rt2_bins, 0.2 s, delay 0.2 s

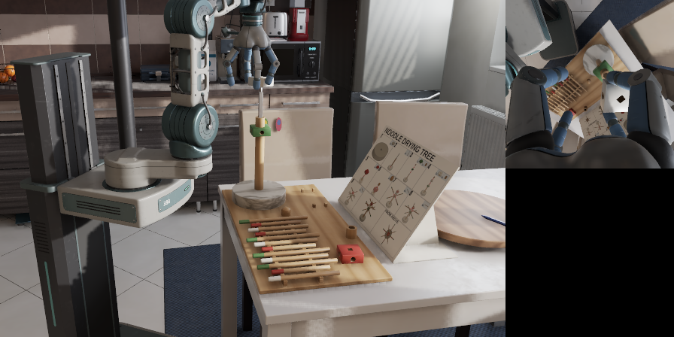R 262 341 1171, 0 1 -100, 83 56 1, 93, tips 0 -62 157, 52 0 158, 0 50 157, -62 0 158. Base. Camera 816 -1087 1439, -34 88 -34, 93 36 1

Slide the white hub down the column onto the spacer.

0 128 128 124 128 128 128 131 128 128 128 128 128 128 128 128 128 128 128 128 128 128 128
